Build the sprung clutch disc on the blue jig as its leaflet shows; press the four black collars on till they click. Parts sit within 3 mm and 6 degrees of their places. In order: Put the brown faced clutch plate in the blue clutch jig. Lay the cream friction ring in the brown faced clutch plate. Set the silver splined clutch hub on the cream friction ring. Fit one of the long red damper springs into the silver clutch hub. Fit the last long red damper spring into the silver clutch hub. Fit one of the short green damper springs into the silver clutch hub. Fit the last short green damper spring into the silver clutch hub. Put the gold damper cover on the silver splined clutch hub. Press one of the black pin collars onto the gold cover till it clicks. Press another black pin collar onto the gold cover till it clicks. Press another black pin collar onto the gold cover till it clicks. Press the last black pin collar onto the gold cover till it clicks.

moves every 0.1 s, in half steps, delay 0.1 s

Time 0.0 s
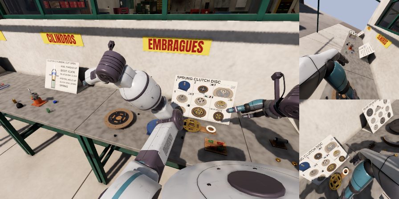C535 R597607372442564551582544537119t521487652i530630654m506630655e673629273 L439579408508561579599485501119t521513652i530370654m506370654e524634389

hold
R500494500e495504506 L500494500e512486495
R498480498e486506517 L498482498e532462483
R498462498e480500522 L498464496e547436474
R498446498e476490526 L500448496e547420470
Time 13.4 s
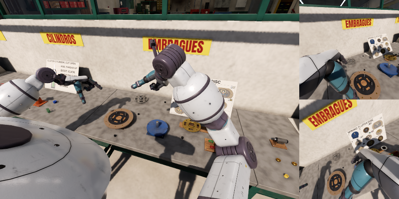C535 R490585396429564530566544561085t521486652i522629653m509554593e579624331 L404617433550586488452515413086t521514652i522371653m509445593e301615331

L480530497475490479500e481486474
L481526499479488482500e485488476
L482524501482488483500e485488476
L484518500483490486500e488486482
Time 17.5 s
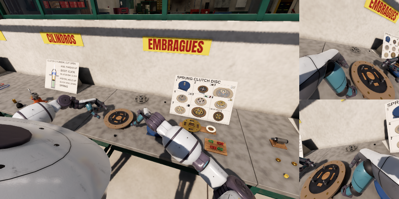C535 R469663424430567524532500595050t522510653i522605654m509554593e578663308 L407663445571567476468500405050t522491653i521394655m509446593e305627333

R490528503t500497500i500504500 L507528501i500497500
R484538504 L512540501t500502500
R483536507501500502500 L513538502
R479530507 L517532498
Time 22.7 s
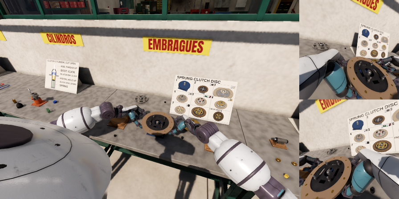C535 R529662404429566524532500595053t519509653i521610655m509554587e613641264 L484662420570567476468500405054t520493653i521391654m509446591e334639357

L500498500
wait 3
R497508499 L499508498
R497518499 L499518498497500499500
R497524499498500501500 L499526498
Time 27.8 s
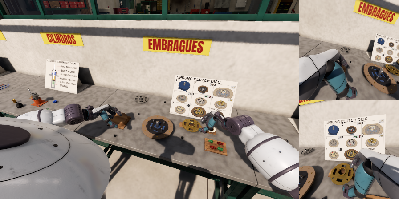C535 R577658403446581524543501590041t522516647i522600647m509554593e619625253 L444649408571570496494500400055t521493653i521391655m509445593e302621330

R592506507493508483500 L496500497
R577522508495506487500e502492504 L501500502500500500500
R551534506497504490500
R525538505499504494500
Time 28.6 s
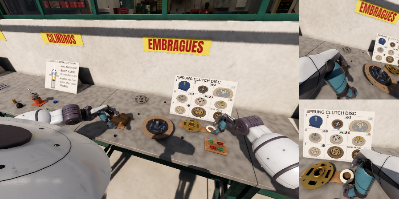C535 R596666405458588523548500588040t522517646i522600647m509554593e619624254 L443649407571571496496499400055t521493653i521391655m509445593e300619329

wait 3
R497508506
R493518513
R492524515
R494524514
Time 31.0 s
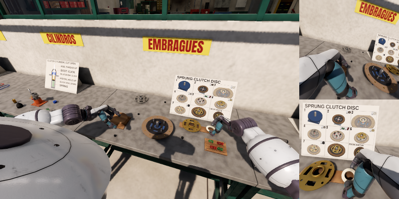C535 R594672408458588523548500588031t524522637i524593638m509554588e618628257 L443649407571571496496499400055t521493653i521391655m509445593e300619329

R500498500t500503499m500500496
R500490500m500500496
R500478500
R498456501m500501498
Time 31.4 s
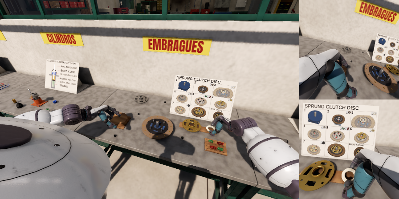C535 R594672408458588523548500588031t523523637i524593638m509554583e618628257 L443649407571571496496499400055t521493653i521391655m509445593e300619329

R491440500498498501500
R467436502498494501500
R438448504499490498500
R410464505500486500500e496498527
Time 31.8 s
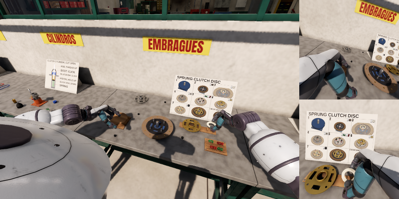C535 R592661408457588522547500588031t523523637i524593638m509555581e619625258 L443649407571571496495499400055t521493653i521391655m509445593e300619329

R395478507500482500500e493506533
R388486508500480500500e490512537
R387488509500480500500e487516543
R388488508500482500500
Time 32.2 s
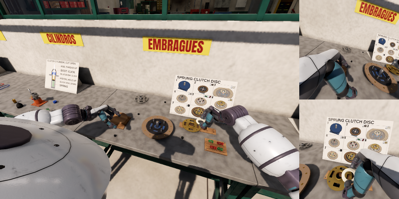C535 R572656409456588517537500593031t523523637i524593638m509555581e617627264 L443649407571571496496499400055t521493653i521391655m509445593e300619329

R387488506501482502500
R387490506499480503500
R386488507498480501500
R387488509500480500500e476514561
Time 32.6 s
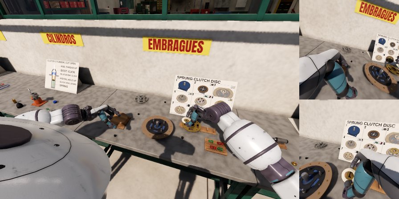C535 R549653410453588512524500597031t523523637i524593638m509555581e614630274 L443649407571571496495499400055t521493653i521391655m509445593e301619329

R386488507500482500500e475512559
R390486507501482502500e471512561
R387488506501482502500e466516564
R393494508501482502500e465516562
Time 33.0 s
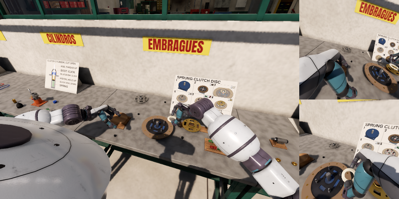C535 R526651411452588505511500599031t523523637i524593638m509555581e609633286 L443649407571571496496499400055t521493653i521391655m509445593e300619329

R402502507500484500500
R432520505500488500500
R462536502
R488546499
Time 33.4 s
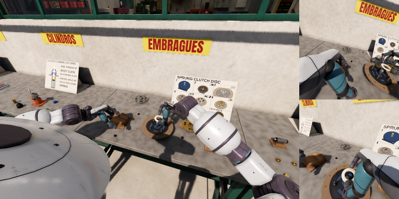C535 R507651412452588500500500600031t523523637i524593638m509555581e602637297 L442649407571571496496499400055t521493653i521391655m509445593e300619329

R497544499
R502538499 L500500500
R500534500
R500522500
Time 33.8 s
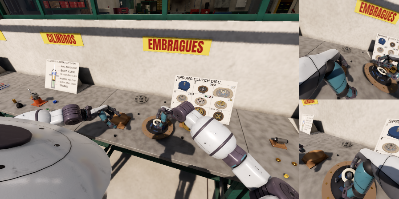C535 R506660411452588500500500600031t523523637i524593638m509555581e601641296 L443649407571571496496499400055t521493653i521391655m509445593e300619329

hold
hold
hold
R500500500500498500500
hold
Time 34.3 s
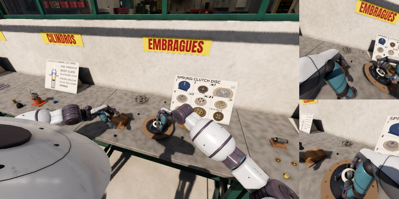C535 R506663411452588500500499600031t523523637i524593638m509555581e600642295 L443649407571571496496499400055t521493653i521391655m509445593e300619329

hold
R500506500
R502514499
R502520499
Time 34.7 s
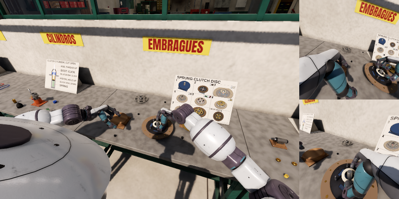C535 R506663411452588500499499600031t523523637i524593638m509555581e600642295 L442649407571571496496499400055t521493653i521391655m509445593e300619329

R503520501
R501516502
R500514500
hold
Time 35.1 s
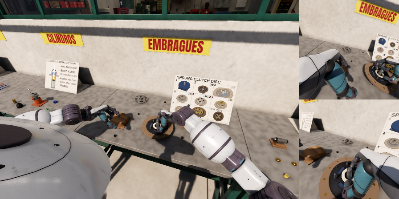C535 R506667412452588500499499600031t523523637i524593638m509555581e600644294 L443649407571571496496499400055t521493653i521391655m509445593e300619329

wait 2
Rt500502500i500498500
Rt499500500i500500501
Rt500499501i500501501
Rt499499502i500501502
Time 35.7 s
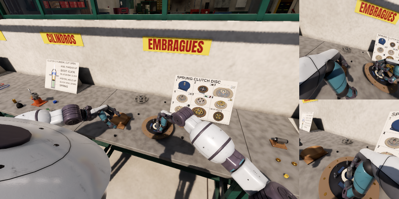C535 R506668411452588500499500600031t524523637i524593638m509555581e600644294 L443649407571571496496499400055t521493653i521391655m509445593e300619329

Rt498499503i499502503
Rt498499502
R500500500t498498502
R500496500t498497502
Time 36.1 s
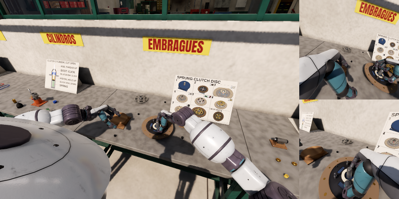C535 R506667411452588500499499600032t523523639i523594641m509555581e600644294 L443649407571571496496499400055t521493653i521391655m509445593e300619329

R500482500t498497502e505488504
R500464500e507480508
R500446500t501499500m500500502e506476511
R498438501m500499504e503476514
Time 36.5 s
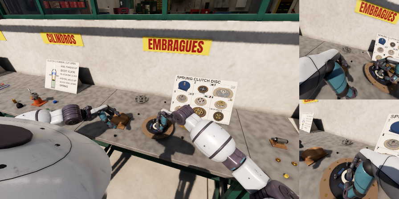C535 R506664411452588500499500600035t521520641i523595642m509555581e601642295 L443649407571571496496499400055t521493653i521391655m509445593e300619329

R498440501i500501500m500499507e503476514
R500456500m500500507
R500474500t500500499m500500507
Rm500500505
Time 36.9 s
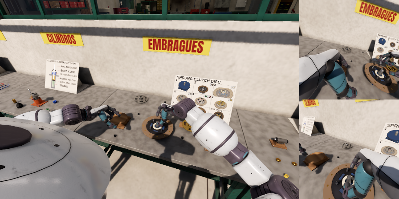C535 R506652411452588500499499600035t523520641i523596642m509554587e601638297 L442649407571571496496499400055t521493653i521391655m509445593e300619329

hold
hold
Rm500500501
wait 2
Li500499500
Lt500505501i500495501
Lt501508501i500490500
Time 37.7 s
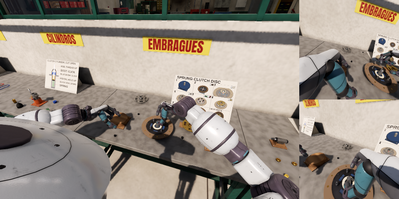C535 R506651411452588500499499600035t523520640i523596642m509554593e601637298 L443649407571571496496499400055t521493653i521391655m509445593e300619329

Lt500517500i500483499
Lt501511500i501488499
hold
Lt500505499i500496499
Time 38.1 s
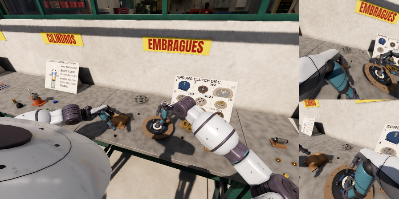C535 R506651411452588500499499600035t523520640i523596642m509554593e601637298 L443649407571571496496499400080t522509653i522373654m509445593e300619329

hold
hold
R502500499501502502500 L501500502t500499500i500501500
R512498489502506504500 L503500514500498500500t500495501i500505501
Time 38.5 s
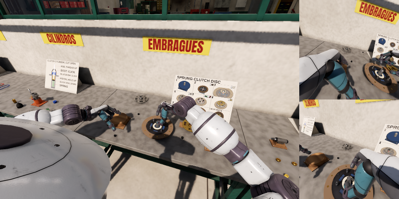C535 R506651411452588500499499600035t523520640i523596642m509554593e601637298 L443649407571571496496499400085t521513652i521371653m509445593e300619329

R529496473500510504500 L508502532500496500500t500491501i500508501
R552496454502518508500 L517504557500492500500t500489501i500507500
R571496437504526512500 L524506578500488500500t500489500i500506499
R582498424505530513500e556478372 L528508594500484500500i500506498e553538556
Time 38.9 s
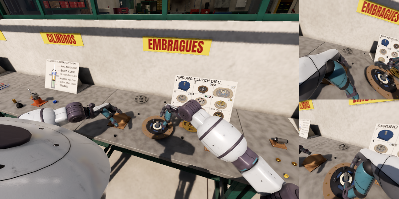C535 R513651405448585506509498600035t523520640i523596642m509554593e605637290 L444649415571570499499499400068t522502655i522383656m509445593e304622332

R585496418503532514500e555464361 L529510600502484499500t500496498i500506499e556534558
R585496418504532516500 L528510603502484499500t500495500i500508500
R584498416504532516500 L526512604502484499500t500492500i500509500
R585496418503532514500 L526510604502482499500t500490500i500511500
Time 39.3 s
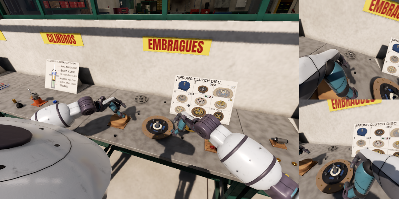C535 R530650390443579521531497595035t523520640i523596642m509554593e616631263 L450651436571570506509499400056t522495653i522392655m509445593e315629344

R585496418503532514500 L528510603502482499500t500489500i500511500e570528553
R581498422503530514500 L528510603502482499500t500489500i500511500e571522552
R573498429503528514500 L528512603502482499500t500489500i500505500e572520550
R555498446503522510500 L528512603502482499500t500501500i500501500e577518550
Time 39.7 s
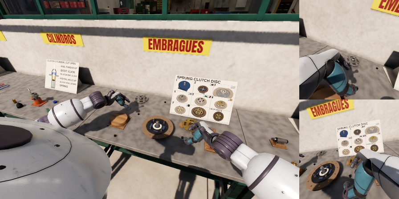C535 R546649374441573536551499586035t523520640i523596642m509554593e622614235 L456653457571569514520499402037t522483653i522405655m509445593e328635354

R536500465501514506500 L529512605502482499500t500499500i500504500m500501498e580516548
R517502484 L528510607502482499500t500501500i500502500m500501500e584512546
L529512605502482499500t500496500e585510545
R503502501500500500500 L530512602503482501500t500499500e586506542
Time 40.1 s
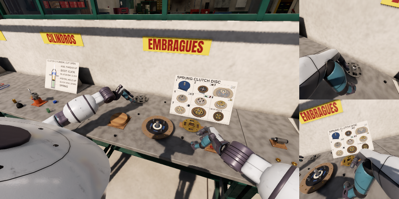C535 R553648368442570542559501581035t523520640i523596642m509554593e622598222 L461655478570569521530499405033t522481653i522408655m509446592e344638364

L529514596503484501500t500497500i500503500m500500499e587504539
R500498500 L527522583502486499500t500499500i499500500m500499501e580506530
L523536563502488499500i500501500e566510521
L518540538t500498500i500498500
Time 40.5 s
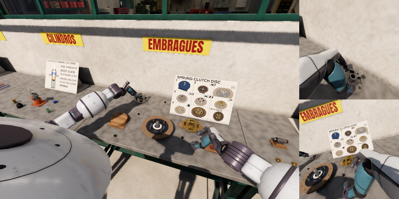C535 R553649368442570542559501581035t523520640i523596642m509554593e622598222 L467659496568568527539498408031t522478653i522409655m509446592e361638372

L511534517i500499500
L505522504
hold
hold
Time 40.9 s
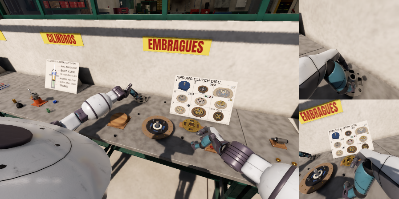C535 R553649368442570542559501581035t523520640i523596642m509554593e622599222 L469665500567568529541499409030t522477653i522408655m509445593e367641373

hold
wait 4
L506506506
L511514512
L516520517
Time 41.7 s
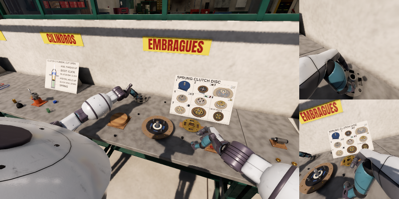C535 R553648368442570542559501581035t523520640i523596642m509554593e622598222 L469665500567568530541500409030t522477653i522408655m509445593e367641373

L516520517
L514518513
L512518509
L507516505
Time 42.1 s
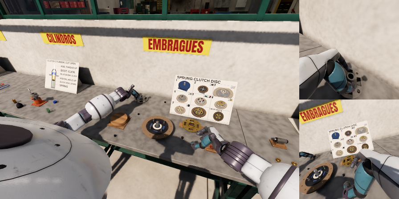C535 R553649368442570542559501581035t523520640i523596642m509554593e622599222 L472669503567568529541499409030t522477653i522408655m509445593e372642374

L506514503
L503508501
hold
L500500500
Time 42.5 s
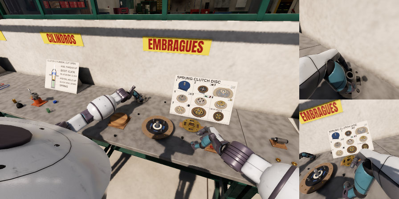C535 R553649368442570542559501581035t523520640i523596642m509554593e622599222 L474672504567568529541499409030t522477653i522408655m509445593e375643374

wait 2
Lt499497500i500504500
Lt500493500i501507500
Lt500490500i501510500
Lt500489500i501511500
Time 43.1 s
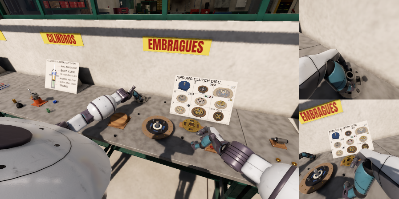C535 R553649368442570542559501581035t523520640i523596642m509554593e622599222 L474672504567568530541499409024t521473653i522412655m509445593e375643374

Lt500491500i501505500
Lt500501500i500502500
Lt501491497i502511497m500500498
Lt501481494i503522493m500501496
Lt502473491i504528490
